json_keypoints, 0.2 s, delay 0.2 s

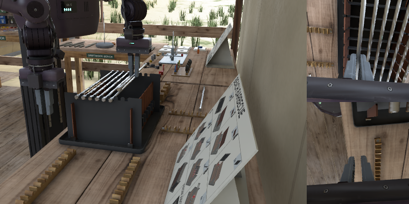R 305 -281 142, 0 0 -100, 92 40 0, 12. L 378 27 200, 0 0 -100, -92 -40 0, 7. Base. Camera 1006 -745 457, -54 77 -34, 81 58 2
{"right": {"points": [304.8, -281.1, 261.7, 290.0, -287.9, 141.7, 319.4, -275.0, 141.6]}, "left": {"points": [378.0, 26.8, 319.7, 365.4, 21.8, 199.7, 390.3, 32.6, 199.7]}, "base": [0.0, 0.0, 0.000]}

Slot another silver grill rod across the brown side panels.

{"right": {"points": [304.8, -279.7, 262.1, 289.9, -286.5, 142.2, 319.4, -273.6, 142.1]}, "left": {"points": [377.9, 21.1, 310.0, 368.7, 16.6, 190.1, 387.2, 24.6, 190.0]}, "base": [0.0, -0.1, 0.000]}
